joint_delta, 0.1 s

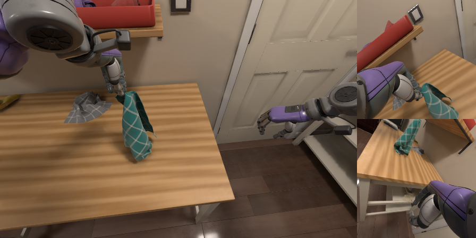R joints 119 82 -117 95 124 -43 -63, 441 -372 882, -1 0 -100, 58 82 0, 29, tips 15 25 124, 21 69 125, 4 69 125, -12 70 121. L joints 122 47 -83 125 63 -89 77, 487 111 1083, 2 0 -100, -100 0 -2, 0, tips 15 -38 125, 20 -52 126, 4 -46 123, -12 -47 122. Torso joints 439. Base. Head -6 49. Camera 161 -8 1320, 66 -7 -75, -10 -99 0

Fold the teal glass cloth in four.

R500500500500500500500501t500500500m500501500 Lt503468485i499521491m500504498 B500500500 E500499
